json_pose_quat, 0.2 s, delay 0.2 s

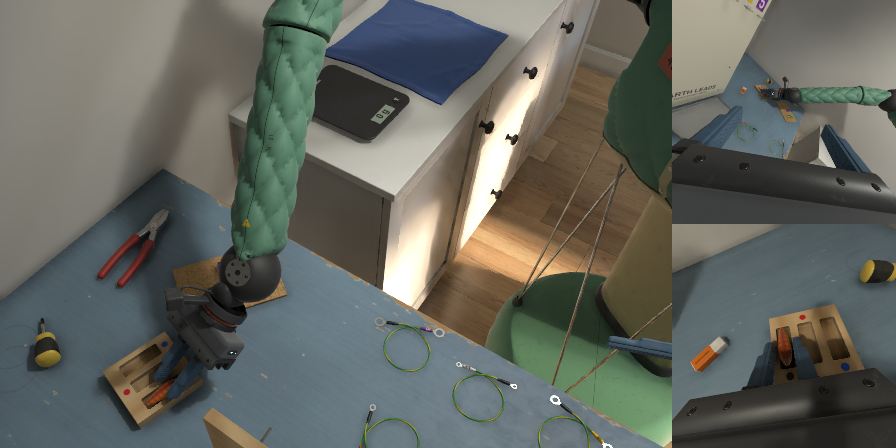R 1016 44 34, 74 25 -63, 33 -95 0, 25. L 587 379 296, 73 -66 -19, -53 -72 44, 110. Camera 950 540 910, -24 -60 -76, -93 37 0
{"right": {"position": [1.016, 0.044, 0.034], "rotation": [0.070, -0.890, -0.150, -0.425], "gripper": 0.025}, "left": {"position": [0.587, 0.379, 0.296], "rotation": [0.358, 0.765, -0.103, 0.525], "gripper": 0.110}}

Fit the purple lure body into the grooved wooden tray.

{"right": {"position": [1.017, 0.044, 0.042]}, "left": {"rotation": [0.357, 0.765, -0.103, 0.526]}}
